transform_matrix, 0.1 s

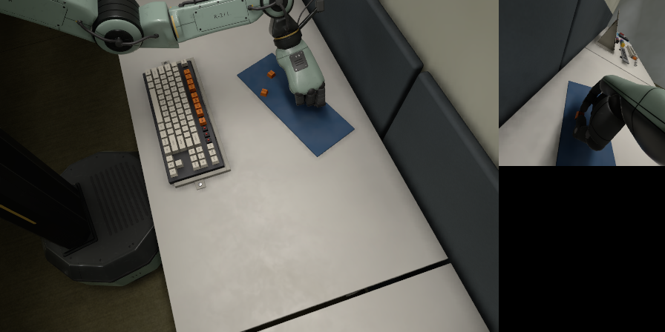R 745 -299 836, 17 -1 -98, -16 -99 -2, 1, tips 22 41 129, 25 70 131, 8 52 81, -13 49 72. Camera 370 -762 1620, 16 41 -90, 89 -46 -5
matrix: 0.972 -0.157 0.174 0.745 -0.158 -0.987 -0.009 -0.299 0.173 -0.019 -0.985 0.836; gripper: 0.001; thumb: 0.022 0.041 0.129; index: 0.025 0.070 0.131; middle: 0.008 0.052 0.081; ring: -0.013 0.049 0.072

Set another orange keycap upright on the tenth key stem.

matrix: 0.981 -0.080 0.174 0.729 -0.082 -0.997 0.005 -0.297 0.173 -0.019 -0.985 0.852; thumb: 0.023 0.044 0.127; index: 0.025 0.066 0.128; middle: 0.008 0.053 0.078; ring: -0.013 0.049 0.071
